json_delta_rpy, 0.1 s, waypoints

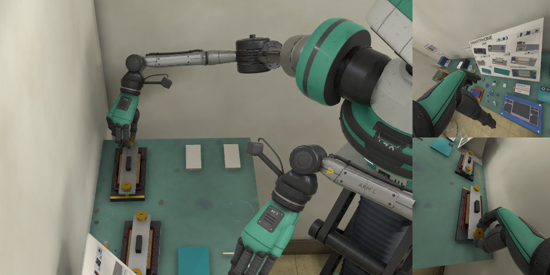R 258 -681 57, 0 0 -100, 93 36 0, 24, tips 15 28 125, 24 68 125, 6 65 125, -10 41 66, -21 39 59. L 492 -37 313, 0 0 -100, -100 0 0, 96, tips 15 12 123, 21 -106 124, 4 -106 125, -13 -107 122, -28 -104 102. Base. Camera 1017 326 1183, -54 -51 -67, -68 73 1

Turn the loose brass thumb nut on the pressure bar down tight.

{"right": {"position": {"x": -2.5, "y": 1.3, "z": 1.6}, "rotation": {"roll": 0.1, "pitch": -0.7, "yaw": -27.5}, "grip": 0.07, "thumb": {"thumb_x": 1.0, "thumb_y": 11.0, "thumb_z": -3.0}, "index": {"index_x": -1.0, "index_y": -7.0, "index_z": -1.0}, "middle": {"middle_x": 0.0, "middle_y": -3.0, "middle_z": -1.0}, "ring": {"ring_x": 0.0, "ring_y": 0.0, "ring_z": -3.0}, "little": {"little_x": 1.0, "little_y": 0.0, "little_z": -3.0}}, "left": {"position": {"x": -1.7, "y": 1.0, "z": 0.8}, "rotation": {"roll": -0.1, "pitch": -0.1, "yaw": 0.0}}, "base": {"forward": -0.1, "left": -0.1, "turn_left": 0.0}}
